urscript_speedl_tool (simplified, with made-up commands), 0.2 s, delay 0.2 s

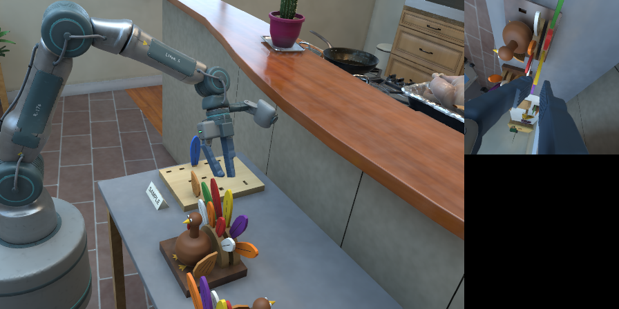R 46 639 962, 25 85 -45, 88 0 48, 18. Base. Camera 912, 4 52 86, 100 -9 0

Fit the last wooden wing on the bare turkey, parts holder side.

speedl(in_tool([0.177, 0.012, -0.007, -0.02, 0.70, 0.01]), a=5)
rq_move(205)
set_base([0.000, 0.000, 0.00])
